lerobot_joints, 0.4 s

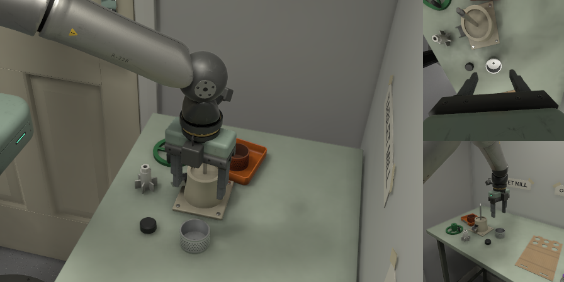R joints 36 42 48 93 -34 61 -61, 592 -31 137, 0 0 -100, 99 -12 0, 72. Torso joints 537. Camera 770 -739 806, -17 77 -62, 97 25 4
{"j1.pos": 35.6, "j2.pos": 41.5, "j3.pos": 47.9, "j4.pos": 92.6, "j5.pos": -34.1, "j6.pos": 61.5, "j7.pos": -61.1, "grip.pos": 66, "t1.pos": 536.8}

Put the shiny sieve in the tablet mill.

{"j1.pos": 35.2, "j2.pos": 47.0, "j3.pos": 44.7, "j4.pos": 95.4, "j5.pos": -39.4, "j6.pos": 54.4, "j7.pos": -58.7, "grip.pos": 66, "t1.pos": 537.5}
